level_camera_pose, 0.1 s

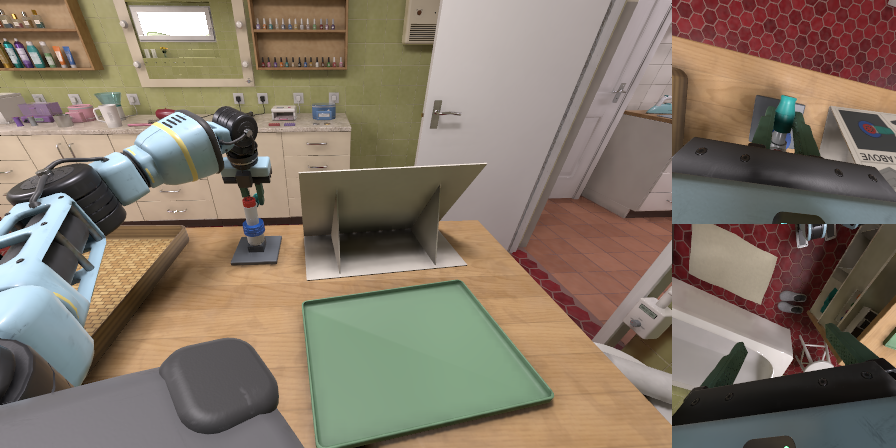R 394 219 -187, 0 100 0, -67 0 74, 110. L -218 334 658, -2 97 26, 100 0 5, 25. Base. Head 48 32. Camera 474, 0 53 85, 100 0 0
R599555203500600500433500574110 L445584415498597526600500505025 B500500500 E500500

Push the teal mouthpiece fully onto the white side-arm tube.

L446584414498597525600500505000
